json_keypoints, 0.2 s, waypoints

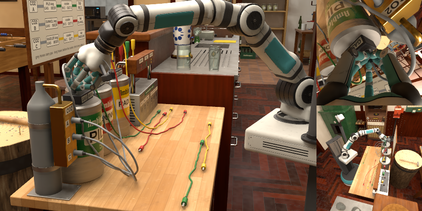R 554 608 305, 61 20 -77, 75 20 64, 9, tips 0 -10 142, 11 -2 143, 9 10 144, -9 11 144, -11 -3 143. Base. Camera -281 1355 547, 56 -79 -27, -82 -58 0
{"arm": {"points": [481.0, 584.7, 397.9, 542.9, 605.3, 296.1, 564.8, 611.1, 314.8], "thumb": [0.0, -10.4, 142.2], "index": [11.2, -2.4, 142.9], "middle": [9.5, 10.3, 143.9], "ring": [-8.7, 10.6, 143.7], "little": [-10.8, -2.5, 142.8]}, "base": [0.0, 0.0, 0.000]}

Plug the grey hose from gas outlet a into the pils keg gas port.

{"arm": {"points": [485.0, 586.0, 402.9, 547.0, 606.3, 301.7, 562.3, 610.4, 313.8], "thumb": [0.0, 1.9, 134.4], "index": [-11.2, 3.8, 126.4], "middle": [-6.9, -9.6, 126.0], "ring": [7.2, -9.4, 125.8], "little": [11.8, 3.9, 125.6]}}
